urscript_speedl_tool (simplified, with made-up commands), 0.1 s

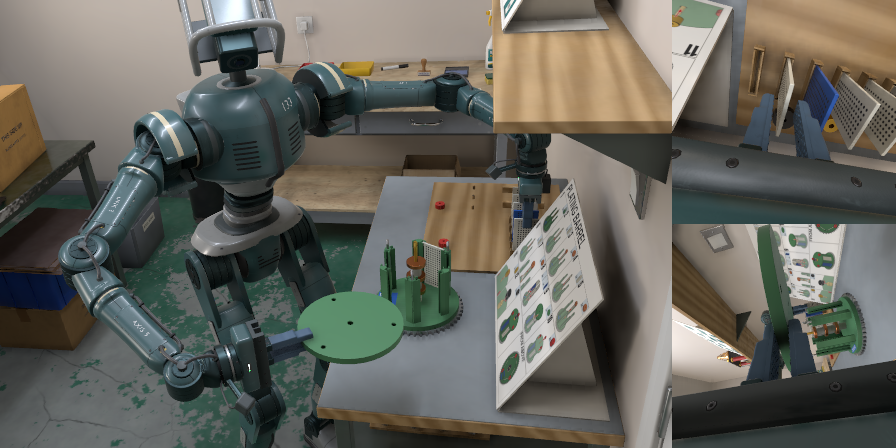R -113 720 858, 92 2 38, -2 100 0, 12. L 383 790 1320, 0 100 0, 20 0 98, 22. Base. Camera 905, -4 50 86, 100 8 0

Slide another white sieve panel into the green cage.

right: speedl(in_tool([0.000, 0.000, 0.000, 0.00, 0.00, 0.00]), a=5)
right: rq_move(254)
left: speedl(in_tool([-0.002, 0.002, 0.032, 0.00, 0.00, 0.00]), a=5)
left: rq_move(203)
set_base([0.000, 0.000, 0.00])
